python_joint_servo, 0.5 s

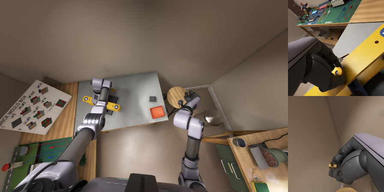R joints -12 3 135 145 62 -88, 484 -262 411, 83 8 -56, 22 -95 20, 1, tips 15 37 124, 21 52 125, 5 53 125, -11 45 120, -28 49 110. L joints 33 9 42 -8 -108 153, 443 421 162, 0 0 -100, 94 -33 0, 18, tips 16 -31 124, 22 -63 125, 5 -64 125, -11 -40 64, -27 -37 57. Torso joints 777. Base. Camera 216 5 984, 36 3 -93, 8 -100 0
right.servo_j([-0.214, 0.054, 2.359, 2.531, 1.078, -1.535])
right.gripper.move(0.001)
right.move_thumb(0.015, 0.037, 0.124)
right.move_index(0.021, 0.052, 0.125)
right.move_middle(0.005, 0.053, 0.125)
right.move_ring(-0.011, 0.045, 0.120)
right.move_little(-0.028, 0.049, 0.110)
left.servo_j([0.573, 0.151, 0.729, -0.147, -1.890, 2.677])
left.gripper.move(0.018)
left.move_thumb(0.016, -0.031, 0.124)
left.move_index(0.022, -0.063, 0.125)
left.move_middle(0.005, -0.064, 0.125)
left.move_ring(-0.011, -0.040, 0.064)
left.move_little(-0.027, -0.037, 0.057)
torso.move(0.777)
base.move(0.000, 0.000, 0.000)

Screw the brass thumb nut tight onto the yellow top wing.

right.servo_j([-0.213, 0.053, 2.358, 2.530, 1.077, -1.535])
right.gripper.move(0.000)
right.move_thumb(0.019, 0.058, 0.115)
right.move_index(0.020, 0.036, 0.118)
right.move_middle(0.005, 0.046, 0.122)
right.move_ring(-0.011, 0.044, 0.120)
left.servo_j([0.232, 0.085, 1.199, -0.547, -1.581, 1.819])
left.gripper.move(0.003)
left.move_thumb(0.016, -0.047, 0.119)
left.move_index(0.021, -0.055, 0.123)
left.move_middle(0.005, -0.055, 0.122)
left.move_ring(-0.011, -0.040, 0.060)
left.move_little(-0.027, -0.037, 0.054)
